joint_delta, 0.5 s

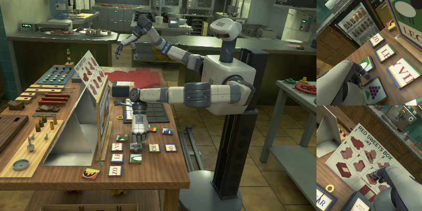R joints 98 62 -59 104 -102 97 -142, 535 -324 279, 0 0 -100, 100 0 0, 96, tips 15 -12 123, 21 106 124, 4 106 125, -13 107 122, -28 104 102. L joints 105 31 -117 96 80 -100 144, 562 237 23, 0 0 -100, -13 -99 0, 40, tips 15 -9 125, 15 -85 126, 7 -44 74, -10 -40 66, -22 -39 59. Torso joints 602. Base. Camera 718 1161 667, -24 -87 -43, -97 23 6

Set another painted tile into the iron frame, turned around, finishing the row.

L493499499499495504503494t500496500i500504500m500500500r500500499l500500500 B500500500
